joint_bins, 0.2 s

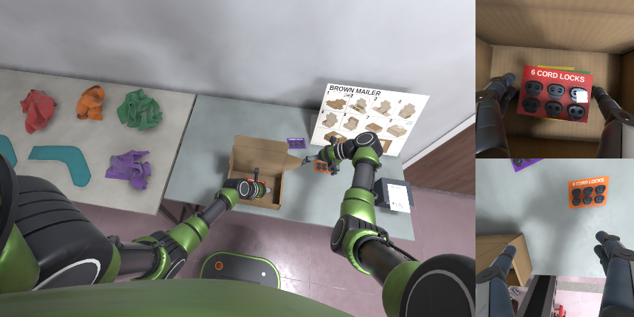R joints 15 18 66 47 -96 75, 562 -247 912, 3 15 -99, -1 -99 -15, 124, tips 0 -71 146, 12 70 147, -12 70 146. L joints -28 -1 69 41 -37 81, 476 -2 800, 43 3 -90, -1 -100 -4, 121, tips 0 70 145, 12 -68 147, -12 -69 146. Torso joints 799. Base. Camera 97 9 1785, 46 8 -89, 17 -99 0

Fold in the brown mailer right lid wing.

127 129 125 128 130 128 250 128 128 128 128 128 128 128 128 128 128 129 125 129 128 127 242 128 128 128 128 128 128 128 128 128 128 128 128 128
